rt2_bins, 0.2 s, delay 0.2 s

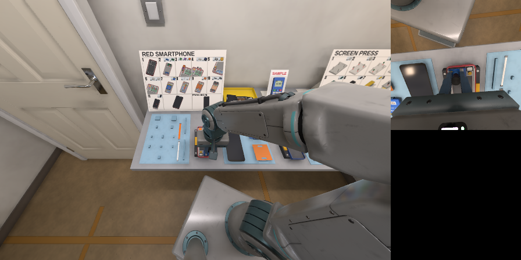R 239 234 46, 0 0 -100, -43 90 0, 19. Base. Head 26 55. Camera -12 182 553, 52 25 -82, 44 -90 0

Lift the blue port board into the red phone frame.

0 127 128 126 128 128 128 254 128 128 128 128 128
